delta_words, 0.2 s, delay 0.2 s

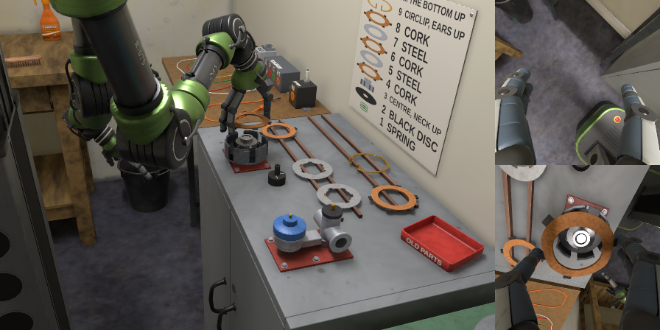R 10 494 1069, 0 100 -1, -78 0 -63, 108, tips 0 -61 146, 12 60 148, -12 67 147. L -354 762 1284, 21 88 42, 84 5 -54, 126, tips 0 75 145, 12 -74 147, -12 -74 147. Base. Camera 1500, 1 50 86, 100 -2 0

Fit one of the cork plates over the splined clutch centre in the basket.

R left 6 down 24 near 2 ccw 2 close 3t500502501i500497501m500500500 L right 0 tipaway 0 B500500500
